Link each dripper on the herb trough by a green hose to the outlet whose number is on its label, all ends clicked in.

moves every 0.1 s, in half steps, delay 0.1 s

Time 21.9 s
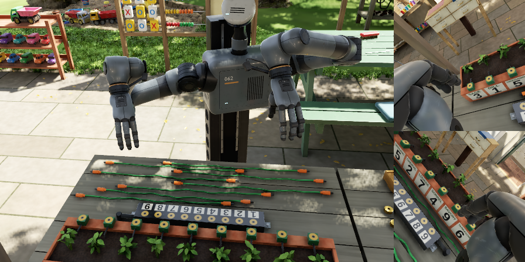C534 R439654473500600501521501402096t517487622i529606624m506607625r482607621e414666559 L554635452501600500479500598096t517513622i529394623m506393625r482393621e623608522

hold
R500496500 L500496500
R500490500e500490500 L500490500e500490500
R500480500e500478500 L500478500e500478500
R500468502e500468502 L500468502e502468500
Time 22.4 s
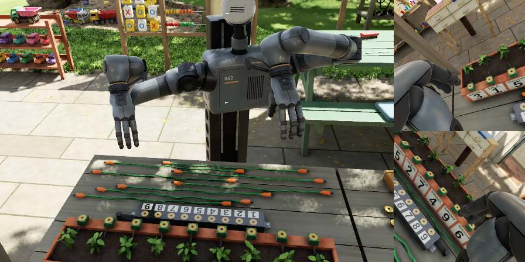C534 R439653473500600501521501402096t517487622i529606624m506607625r482607621e414666559 L554634452501600500479500598096t517513622i529394623m506393625r482393621e623607522

R500460502e500462500 L501460502e500462500
R500452500e499456496 L502452500e500456500
R502448500e499452496 L500448500e498454501
R502452500e499454498 L500452500e498456500
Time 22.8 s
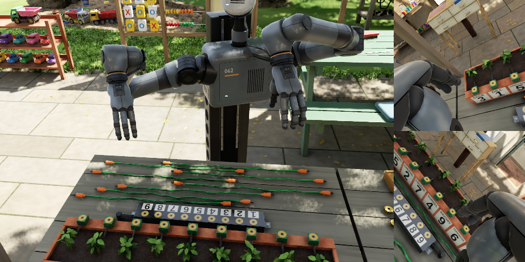C534 R439643473500600501521501402096t517487622i529606624m506607625r482607621e414658558 L554624452501600500479500598096t517513622i529394623m506393625r482393621e623599522

R500458500e500458500 L500458500e500458500
R500458500e500458500 L500460500e500458500
R500458500e500458500 L500458500e500458500
R500460500e500460500 L500460500e500458500
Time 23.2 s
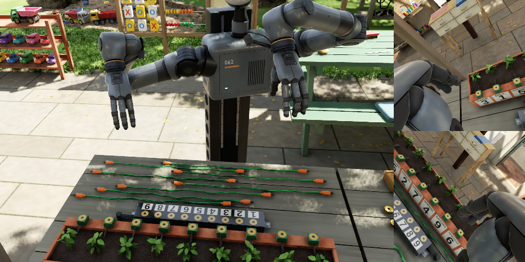C534 R439634473500600501521501402096t517487622i529606624m506607625r482607621e414648558 L554615452501600500479500598096t517513622i529394623m506393625r482393621e622590522

R500458500e500460500 L500460500e500460500
R500458500e500460500 L502460500e500460500
R500462500e500460502 L502460500e502460500
R502460500e500460502 L500460500e500460500
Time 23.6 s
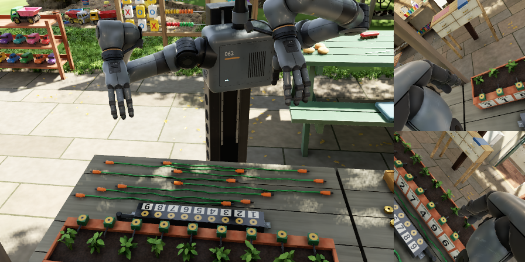C534 R439625473500600501521501402096t517487622i529606624m506607625r482607621e414639558 L554606452501600500479500598096t517513622i529394623m506393625r482393621e622581522

R501460502e500460500 L500460500e500460500
R500458502e500460500 L500460500e500460500
R500460500e500460500 L500458500e500460500
R500462500e500462500 L500462500e500460500
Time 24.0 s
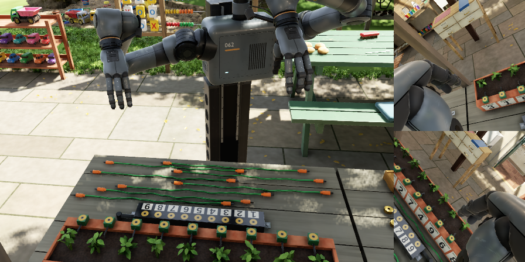C534 R439616473500600501521501402096t517487622i529606624m506607625r482607621e414630558 L554597452501600500479500598096t517513622i529394623m506393625r482393621e622572522

R500464500e500462500 L500464500e502462500
R500460500e500460500 L501460502e502462500
R500460500e500460500 L501460502e500460500
R500460500e500462500 L500460500e500460500
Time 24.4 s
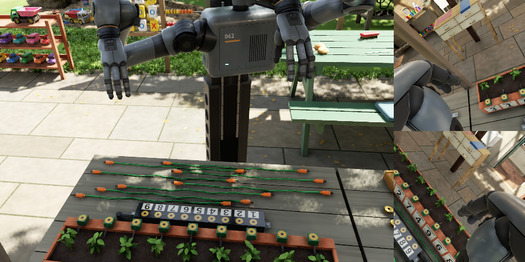C534 R439608473500600501521501402096t517487622i529606624m506607625r482607621e414622558 L554589452501600500479500598096t517513622i529394623m506393625r482393621e622564522

R500460500e500460500 L500460500e500460500
R500462500e501462502 L500462500e500462498
R500470500e502466507 L500472500e504464499
R502482500e502478507 L500482500e502474500
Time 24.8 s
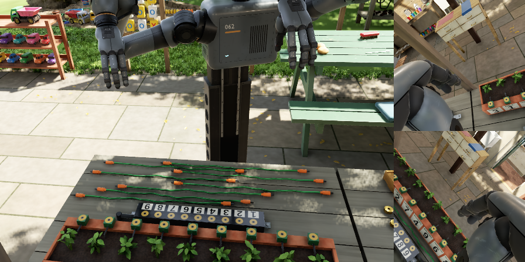C534 R439600473500600501521501402096t517487622i529606624m506607625r482607621e414613558 L554581452501600500479500598096t517513622i529394623m506393625r482393621e623555522

hold
hold
hold
hold
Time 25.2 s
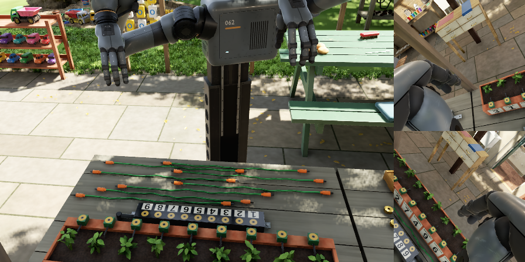C534 R439599473500600501521501402096t517487622i529606623m506607625r482607621e414611559 L554580452501600500479500598096t517513622i529394623m506393625r482393621e623552522

hold
hold
B500500496
B500500490
B500500482
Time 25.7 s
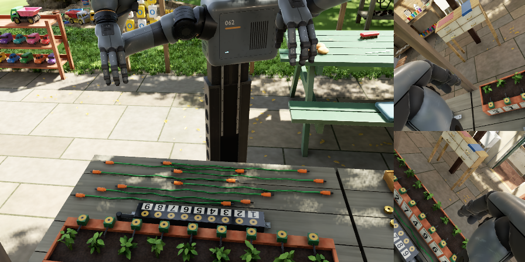C534 R439598473500600501521501402096t517487622i529606623m506607625r482607621e414611559 L553579452501600500479500598096t517513622i529394623m506393625r482393621e623552522

B500500474
R495500503 B500500467
L496498501 B500500460
B500500454
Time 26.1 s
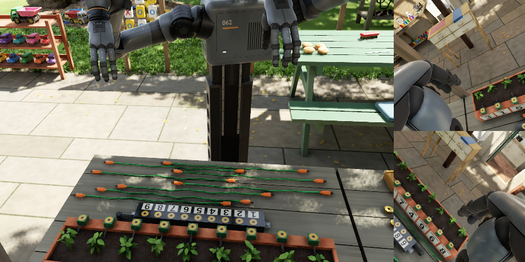C534 R429598482500600501513501401096t517487622i529606623m506607625r482607621e412611567 L542579451500600500487500599096t517513622i529394623m506393625r482393621e618552516

B500500449
B500500443
R500498502 B500500438
B500500433
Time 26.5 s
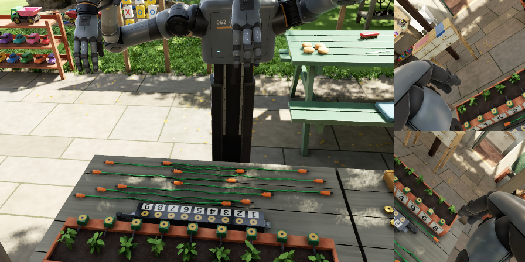C534 R414598500500600501497501400096t517487622i529606623m506607625r482607621e410611586 L520579452501600500503500600096t517513622i529394623m506393625r482393621e606552504

B500500429
R500500502 B500500424
L500500502 B500500420
B500500418
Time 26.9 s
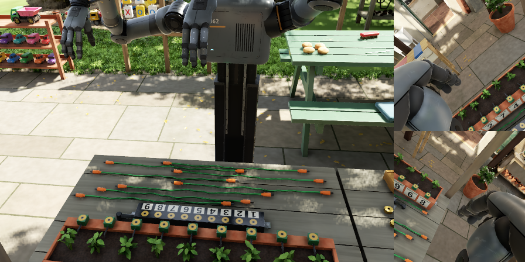C534 R397598528501600501476501403096t517487622i529606623m506607625r482607621e412611612 L491579458501600500524500597096t517513622i529394623m506393625r482393621e586552491

B500500416
B500500415
B500500413
L500498502 B500500413
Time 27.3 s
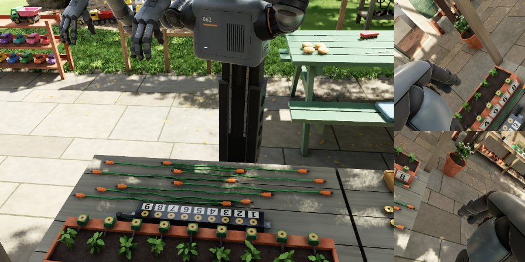C534 R386598564501600501452501412096t517487622i529606623m506607625r482607621e422611641 L459579473501600500547500588096t517513622i529394623m506393625r482393621e560552482

B500500414
B500500415
L502500500 B500500417
B500500419
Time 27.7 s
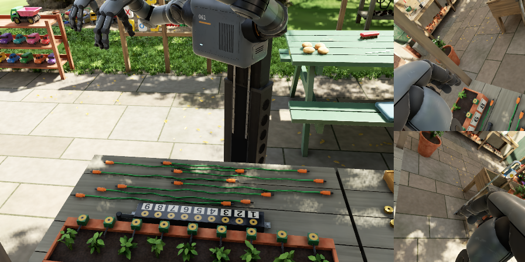C534 R384598602501600500432501427096t517487622i529606623m506607625r482607621e438611668 L432579496501600500568500573096t517513622i529394623m506393625r482393621e532552479

B500500422
B500500425
B500500430
B500500435
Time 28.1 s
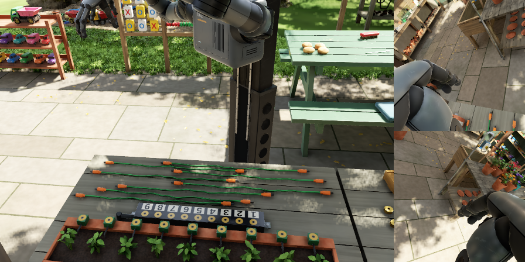C534 R391598637501600500417501444096t517487622i529606623m506607625r482607621e459611689 L414579522501600500583500556096t517513622i529394623m506393625r482393621e507552483

B500500440
L503500497 B500500445
B500500451
B500500458
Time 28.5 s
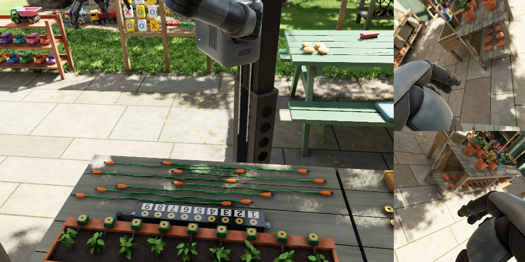C534 R401598661501600500409501460096t517487622i529606623m506607625r482607621e478611701 L404579544500600499591500541096t517513622i529394623m506393625r482393621e488552490

L500498498 B500500464
R499500498 B500500471
R499500496 B500500478
L501500496 B500500486
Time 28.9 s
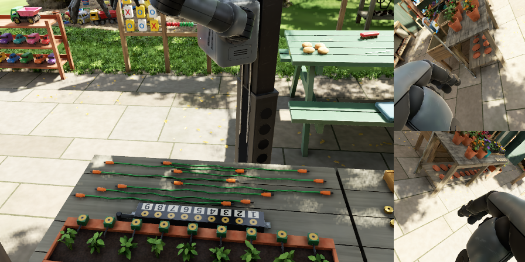C534 R409598674501600500405501469096t517487622i529606623m506607625r482607621e491611707 L400579558500600499595500531096t517513622i529394623m506393625r482393621e477552496

R499498496 B500500493
B505500498
B518500500
B534500501
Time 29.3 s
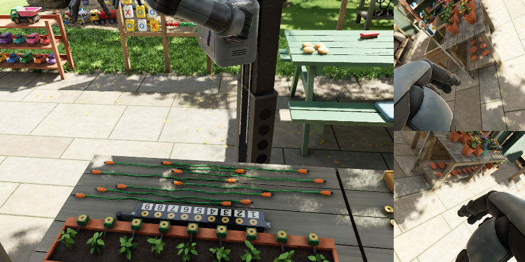C534 R410598676501600500404500471096t517487622i529606623m506607625r482607621e494611708 L399579560500600499596500529096t517513622i529394623m506393625r482393621e474552497

B545500501
B547500501
B542500500
B529500500
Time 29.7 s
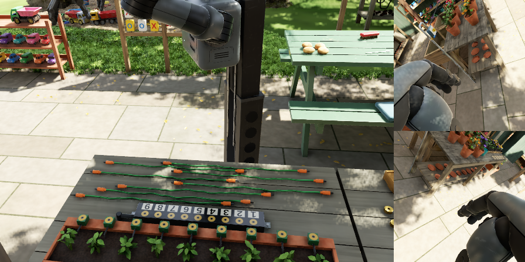C534 R390599670501600500404501471096t517487622i529606623m506607625r482607621e477611703 L379580554501600500596499529096t517513622i529394623m506393625r482393621e458552492

hold
B501500505
B498500512
B499500523
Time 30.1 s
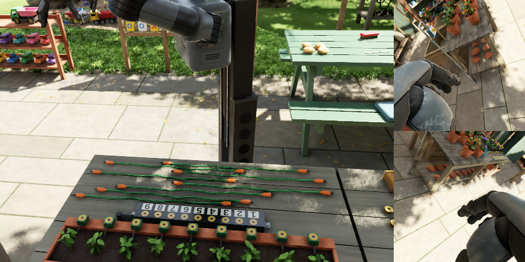C534 R385599668501600500405501470096t517487622i529606623m506607625r482607621e470611701 L375580552501600499595500530096t517513622i529394623m506393625r482393621e451552490

L494504492 B500500532
B501500541
R488504491 B501500548
R501498496 B500500555
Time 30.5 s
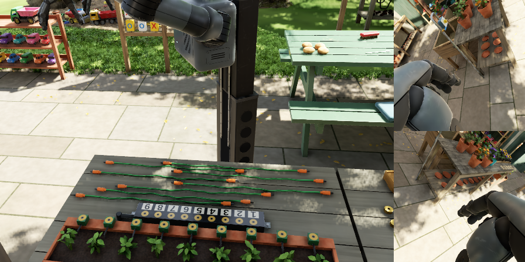C534 R377599655501600500408501461096t517487622i529606623m506607625r482607621e460611697 L379580538501600499592500539096t517513622i529394623m506393625r482393621e459552485

L512494501 B499500561
B499500566
B500500571
B500500576
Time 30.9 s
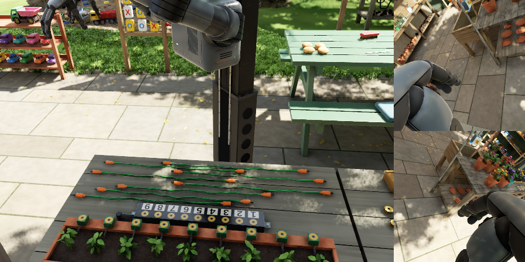C534 R368598630501600500417500445096t517487622i529606623m506607625r482607621e441610686 L391579515500600499583500556096t517513622i529394623m506393625r482393621e478552477

R495502495 B500500580
B500500583
B500500585
B500500585
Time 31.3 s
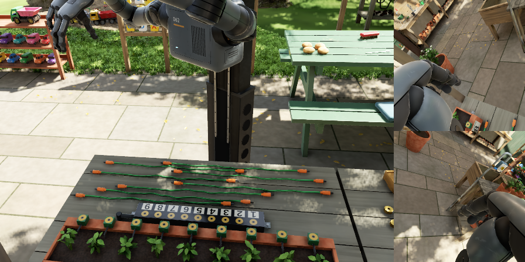C534 R360598593501600500432501427096t517487622i529606623m506607625r482607621e419610667 L409580488501600500568500574096t517513622i529394623m506393625r482393621e503552472

B500500585
L500500500 B500500583
B500500581
B500500578
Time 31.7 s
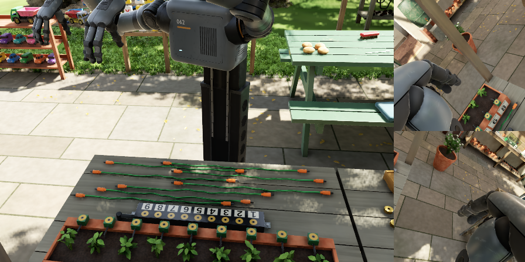C534 R362598556501600501452501412096t517487622i529606623m506607625r482607621e401610641 L436579466501600500547500588096t517513622i529394623m506393625r482393621e531552473

B500500574
L501498502 B500500569
B500500562
B500500556
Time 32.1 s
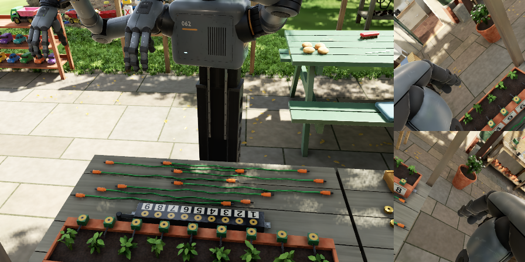C534 R372598525501600501472501404096t517487622i529606623m506607625r482607621e391610615 L464579452500600500528500596096t517513622i529394623m506393625r482393621e555552480

R497500503 L498500501 B500500548
L498500501 B500500541
B500500533
R500500502 B500500525
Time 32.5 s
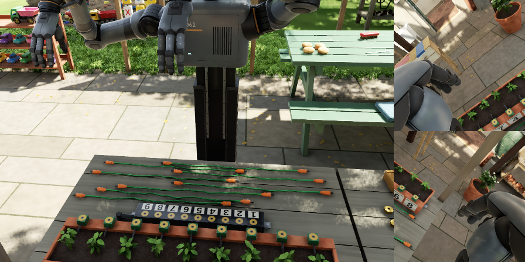C534 R381598506500600501486501401096t517487622i529606623m506607625r482607621e387610597 L482579447501600500514500599096t517513622i529394623m506393625r482393621e569552488

L498500501 B500500516
R497500503 B500500507
hold
L498498501
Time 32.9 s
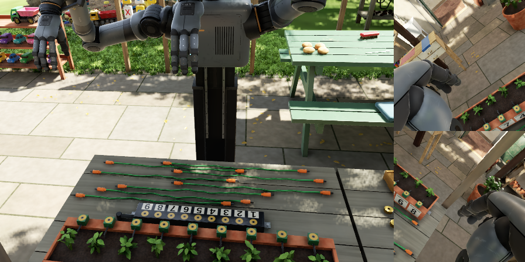C534 R384598501500600501490501401096t517487622i529606623m506607625r482607621e387610590 L487579446500600500510500600096t517513622i529394623m506393625r482393621e574552491

hold
hold
hold
hold
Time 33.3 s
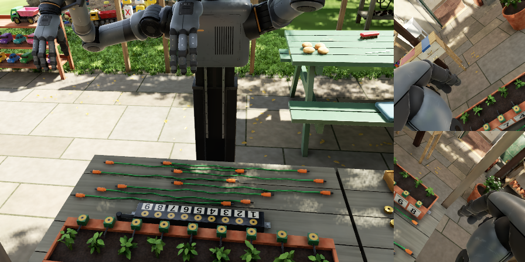C534 R384598501501600501490501401096t517487622i529606623m506607625r482607621e387611591 L487579446501600500510500600096t517513622i529394623m506393625r482393621e574552491

Lr500505501
Lr502527499
Lr505559478
Lr504558453
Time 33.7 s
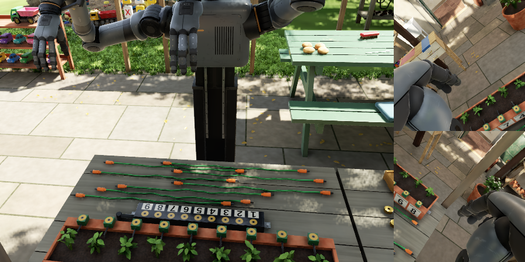C534 R384598501501600501490501401096t517487622i529606623m506607625r482607621e387611591 L487579446501600500510500600096t517513622i529394623m506393625r484412622e574552491

Lr502535450
Lr500509468
hold
Lr500500496
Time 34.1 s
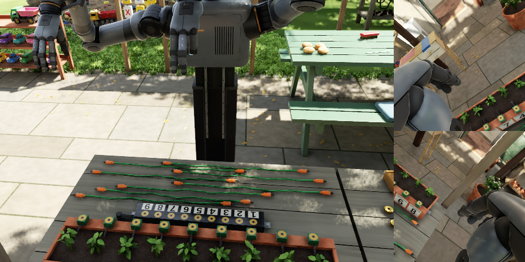C534 R384598501500600501490501401096t517487622i529606623m506607625r482607621e387611591 L487579446501600500510500600096t517513622i529394623m506393625r487460569e574552491

Rt502501501i500501499
Rt527518503i501510496m500506499r500502499
Rt554547493i502519490m500519496r499511496
Rt557575474i504531478m500529490r498524488
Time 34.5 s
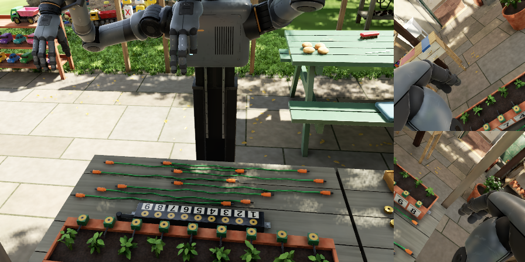C534 R384598501500600501490501401096t533496624i530612621m506611624r482608621e387611591 L487579446501600500510500600096t517513622i529394623m506393625r487460567e574552491

Rt526588456i503527478m500535481r497528483
Rt491572459m500523485r498519487
Rr499510492
Rt485515492i500500499m500504496r499505495
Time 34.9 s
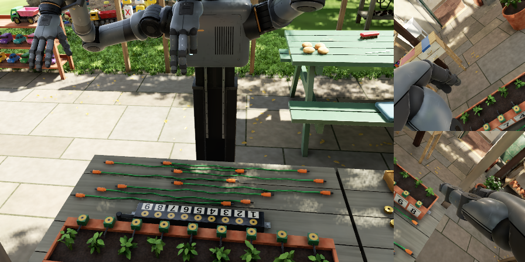C534 R384598501500600501490501401036t573592579i533642598m506648607r479637604e387611591 L487579446501600500510500600096t517513622i529394623m506393625r487460567e574552491

Rt494500504i499494506m500484511r500498502
Rt492491512i498487512m500431518r504459518
Rt485485516i497476519m500397485r508411502
Rt477484513i498479514m500416449r508407458
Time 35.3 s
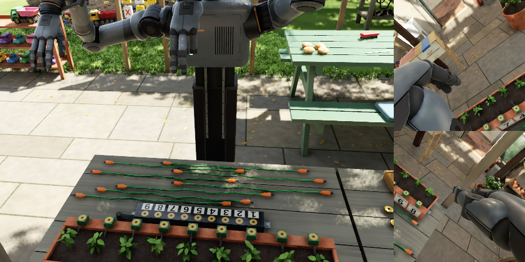C534 R384598501500600501490501401007t559594584i532633607m506603625r481614617e387611591 L487579446501600500510500600096t517513622i529394623m506393625r487460567e574552491

Rt480486508m500460447r504443440
Rt488492503i499490505r500486456
Rt496495502m500499493
Rt498498501m500501494
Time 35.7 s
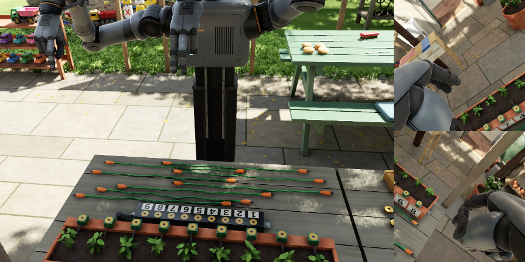C534 R384598501500600501490501401000t537579594i530613619m506539570r487537561e387611591 L487579446501600500510500600096t517513622i529394623m506393625r487460567e574552491

hold
Rt499500499 L499502504502502500500
L496506507505502503500
L493512513509504506500
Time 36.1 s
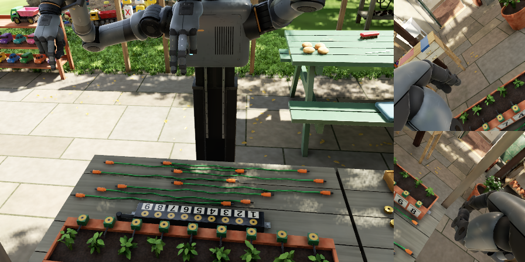C534 R384598501500600501490501401000t535577595i529610621m506541565r487538560e387611591 L487580447500600501511499599096t517513622i529394623m506393625r487460567e574552491

L489516520512508509500
L485520527518510511500e511512497
L484522533521512514500e511512497
L480524540524512518500e516518496
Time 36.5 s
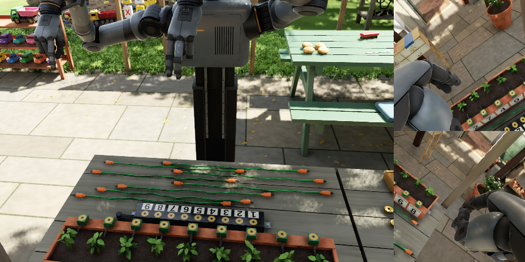C534 R384598501500600501490501401000t535578594i529610621m506541565r487538560e387611591 L484583452494599512517489598096t517513622i529394623m506393625r487460567e575554490

L478522546530514522500e518524494
L477518552533514525500e518530492
L475512558538514528500e520534493
L476506562542514531500e522536493
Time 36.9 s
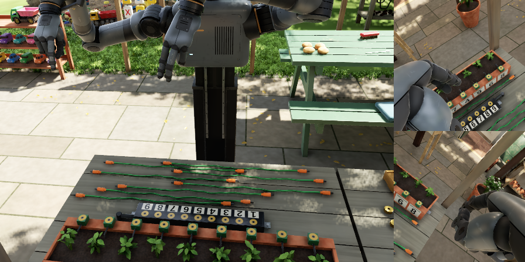C534 R384598501501600501490501401000t535578594i529610621m506541565r487538560e387611591 L478588463480592534530472591096t517513622i529394623m506393625r487460567e579559489

L478494565545512536500e526540494
L480482563548510539500e530540497
L484470558554508542500e528548497
L488458550557504543500e531548499
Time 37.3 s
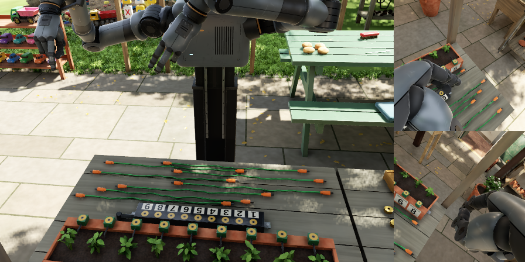C534 R384598501501600501490501401000t535578594i529610621m506541565r487538560e387611591 L472585478463567564547454576096t517513622i529394623m506393625r487460567e584567488

L495446538561500544500e531550501
L503436521563494546500e537548507
L509430504567490545500e539550510
L519428482571486544500e538556512
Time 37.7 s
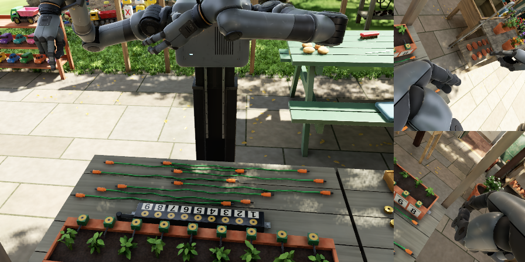C534 R384598501501600501490501401000t535578594i529610621m506541565r487538560e387611591 L471571485447519582563444554096t517513622i529394623m506393625r487460567e591577488

L527432459574482543500e536558513
L535442434576478541500e537554517
L542456414581474539500e536556521
L547478394587468538500e533570525
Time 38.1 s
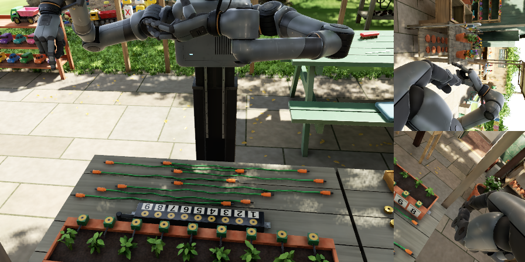C534 R384598501501600501490501401000t535578594i529610621m506541565r487538560e387611591 L476555475439459568575442532096t517513622i529394623m506393625r487460567e598588491

L544506389588464534500e528584529
L534534403580462528500e513600530
L528544427568462523500e502612535
L535550441561462519500
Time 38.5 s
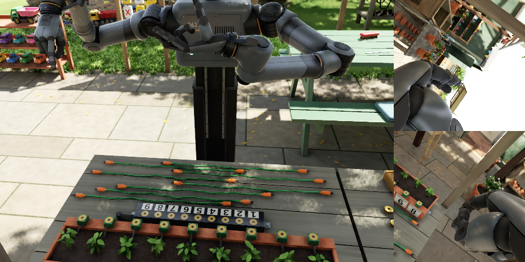C534 R384598501500600501490501401000t535578594i529610621m506541565r487538560e387610591 L485556452442420514581445519096t517513622i529394623m506393625r487460567e604604497

L549556444558462516500
L565566444558462514500
L583576446559464510500e490602576
L596588454560464509500e490594584
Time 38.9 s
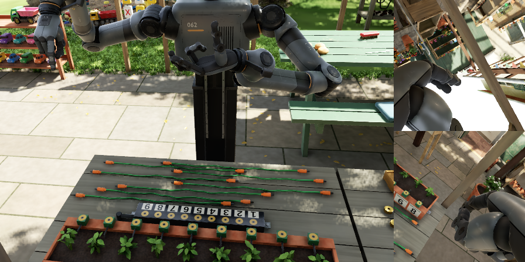C534 R384598501501600501490501401000t535578594i529610621m506541565r487538560e387611591 L496569438454418464582446518096t517513622i529394623m506393625r487460567e603628508

L603598466558464506500e485588593
L613608476559464504500e481580600
L618616490561468503500e480568604
L618630504565472504500e486552606
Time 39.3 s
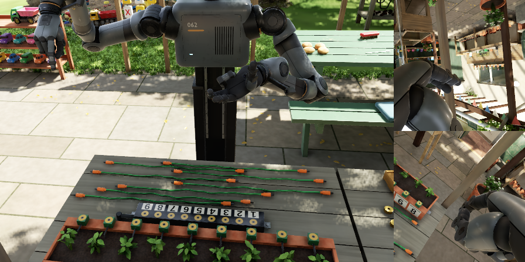C534 R384598501501600501490501401000t535578594i529610621m506541565r487538560e387611591 L519591430471442424580442514096t517513622i529394623m506393625r487460567e601645527

L613646519572480509500e499534603
L595654534577490515500e514516594
L569642546576498519500e524498578
L546620555569502521500e530486563
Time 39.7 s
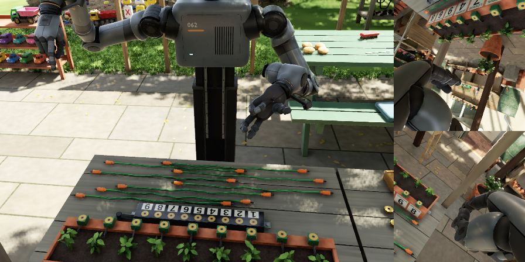C534 R384598501501600501490501401000t535578594i529610621m506541565r487538560e387611591 L541623435483487402584446492096t517513622i529394623m506393625r487460567e602653549

L531602559561502519500e532482553
L524584563555504518500e532482545
L519570564551504517500e529480540
L515558563548504516500e526478537
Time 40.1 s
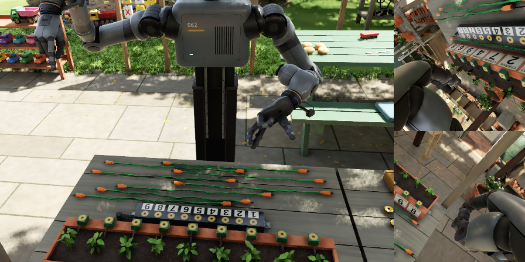C534 R384598501501600501490501401000t535578594i529610621m506541565r487538560e387611591 L547645448479527406589467470096t517513622i529394623m506393625r487460567e608649561

L512546561544504515500e523478532
L508538558538504513500e520480530
L506530553533504510500e517482525
L505522547529502509500e514484520
